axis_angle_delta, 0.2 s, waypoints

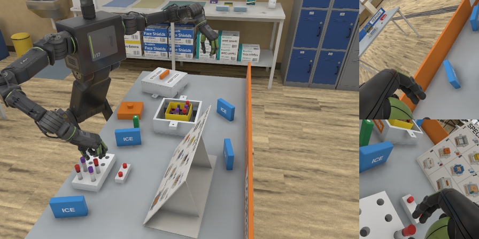R 491 -399 124, -1 0 -100, 52 85 0, 31, tips 15 23 124, 24 70 126, 6 70 126, -10 41 66, -22 39 60. L 467 388 296, 0 0 -100, -100 0 0, 30, tips 15 -24 125, 23 -69 126, 6 -69 125, -10 -40 66, -22 -39 59. Base. Camera 1288 -823 865, -53 63 -57, 77 64 -1

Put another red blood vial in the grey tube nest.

right position: 0.0 0.1 -1.5; rotation: 0.19 -0.12 -0.97 0.3; gripper: 3.1; thumb: 0.0 0.0 0.0; index: 0.0 0.1 0.0; middle: 0.0 0.0 0.0; ring: 0.0 0.1 -0.1; little: 0.0 0.0 0.0
left position: 0.0 0.0 0.0; rotation: -0.37 -0.12 -0.92 0.5; gripper: 3.0; thumb: 0.0 0.1 0.0; middle: 0.0 0.0 0.0; little: 0.0 0.0 0.0
base: 0.0 0.0 0.0
